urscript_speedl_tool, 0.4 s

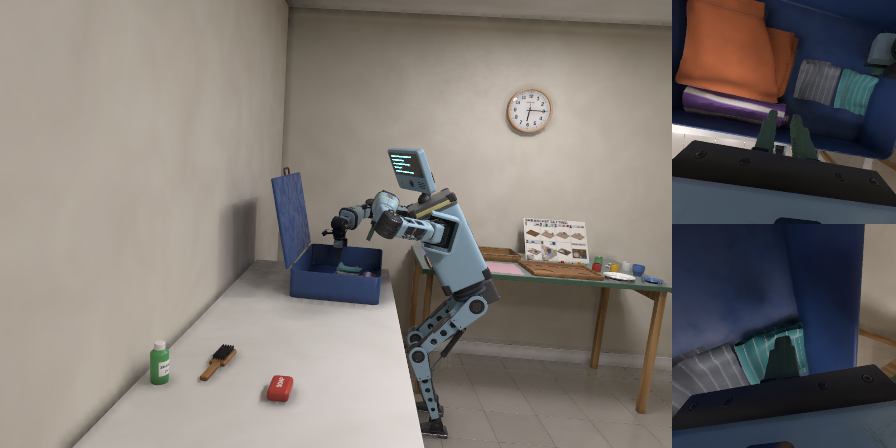R 53 586 2554, 4 93 36, 11 -37 92, 0. L 189 422 2294, -33 94 4, 12 0 99, 20. Base. Camera 662, 1 16 99, 100 -6 0

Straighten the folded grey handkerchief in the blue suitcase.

speedl(in_tool([-0.012, -0.002, -0.062, 0.11, 0.00, 0.00]), a=5) # right
rq_move(255) # right
speedl(in_tool([0.000, 0.000, 0.000, 0.00, 0.00, 0.00]), a=5) # left
rq_move(209) # left
set_base([0.000, 0.000, 0.000])
